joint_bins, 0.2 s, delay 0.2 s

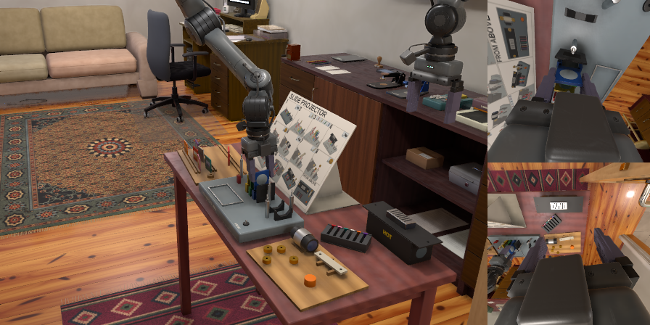R joints 69 73 -89 93 -71 -7 109, 417 -487 386, 0 0 -100, 0 -100 0, 94. L joints 29 0 -96 65 -43 -53 35, 231 -75 113, 9 -2 -100, -98 16 -9, 49. Torso joints 728. Base. Camera -540 -1175 718, 50 77 -39, 84 -54 1

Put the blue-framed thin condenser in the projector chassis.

128 128 128 128 128 128 128 255 127 126 130 123 126 131 126 123 128 128 128 128
